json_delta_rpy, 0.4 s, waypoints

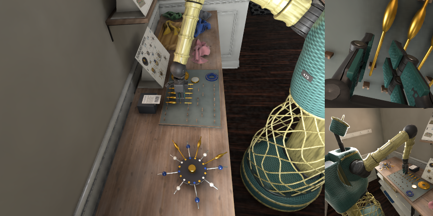R 688 -321 66, 0 0 -100, -36 -93 0, 27. Camera 869 554 966, -4 -68 -73, -97 20 -13

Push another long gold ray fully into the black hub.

{"arm": {"position": {"x": -1.1, "y": -0.2, "z": -34.1}, "rotation": {"roll": 0.2, "pitch": 0.0, "yaw": -0.1}}}
